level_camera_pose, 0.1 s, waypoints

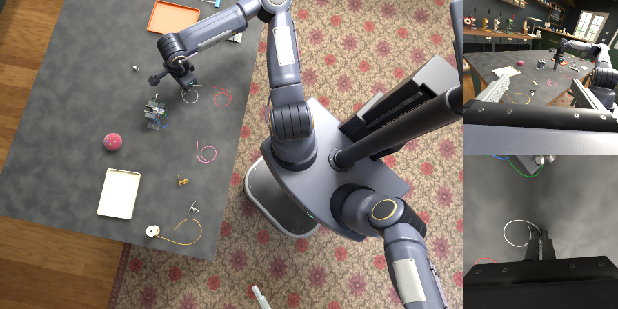R -160 947 437, -1 100 -1, -67 0 74, 4. L 9 724 -205, -49 7 87, 86 -13 50, 110. Camera 960, 1 98 20, 100 -1 0
R460737359499600499433500574004 L502681199451507587586487550110

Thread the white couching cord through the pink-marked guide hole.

R460737359499600499433500574001
